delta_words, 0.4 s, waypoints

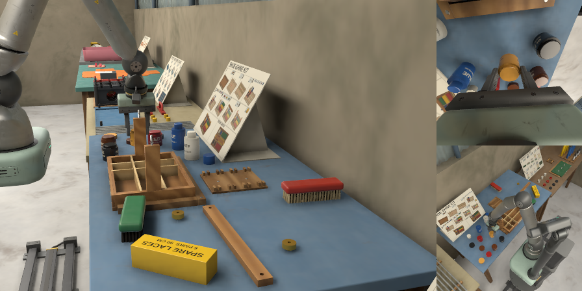R -257 361 1396, -5 98 20, -97 0 -26, 48. Base. Camera 441, 0 28 96, 100 0 0

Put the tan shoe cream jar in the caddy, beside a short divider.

R right 5 up 161 near 18 tipaway 0 close 10 B500500500
